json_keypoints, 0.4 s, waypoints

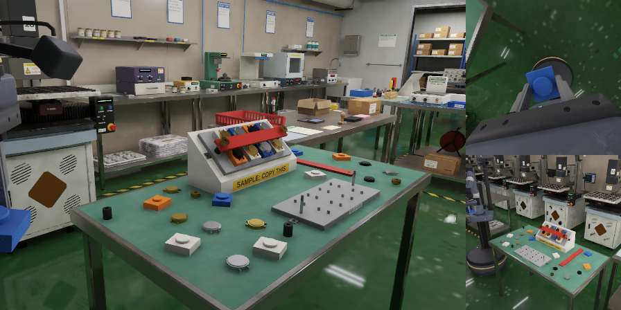R 398 -2 261, 1 0 -100, 0 -100 0, 49. Base. Camera 545 -328 404, 22 94 -27, 98 -22 3
{"arm": {"points": [397.1, -2.3, 381.2, 398.3, 32.2, 261.2, 398.2, -37.1, 261.3]}, "base": [0.0, 0.0, 0.000]}

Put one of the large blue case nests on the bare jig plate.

{"arm": {"points": [397.4, -1.6, 381.2, 398.0, 27.1, 261.1, 398.5, -31.2, 261.3]}, "base": [72.9, -80.4, 0.168]}
